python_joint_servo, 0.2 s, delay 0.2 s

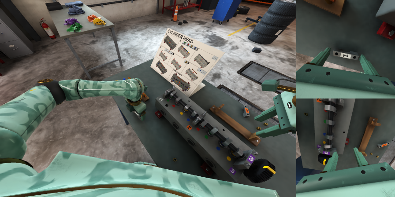R joints 117 85 -101 138 137 -117 22, 307 -338 217, 0 0 -100, 94 -34 0, 50. L joints 69 33 -87 111 99 -107 -105, 393 114 25, 0 1 -100, -61 -79 -1, 92. Torso joints 352. Base. Camera 134 11 530, 59 9 -80, 15 -99 0
right.servo_j([2.045, 1.484, -1.771, 2.410, 2.399, -2.041, 0.389])
right.gripper.move(0.050)
left.servo_j([1.209, 0.578, -1.512, 1.944, 1.721, -1.862, -1.838])
left.gripper.move(0.092)
torso.move(0.352)
base.move(0.000, 0.000, 0.000)

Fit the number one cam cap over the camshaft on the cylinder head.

left.servo_j([1.191, 0.575, -1.515, 1.936, 1.693, -1.849, -1.847])
left.gripper.move(0.052)
